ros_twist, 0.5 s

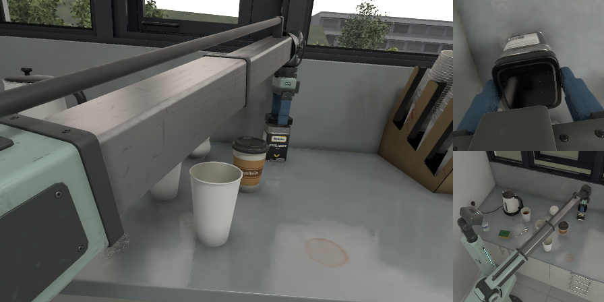R 471 975 137, 0 0 -100, 9 -100 0, 81. Camera 314 127 312, 0 94 -34, 100 2 7

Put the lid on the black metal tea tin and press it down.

twist: {linear: {x: 0.002, y: 0.000, z: -0.020}, angular: {x: 0.00, y: 0.00, z: 0.00}}
gripper: {position: 0.071}
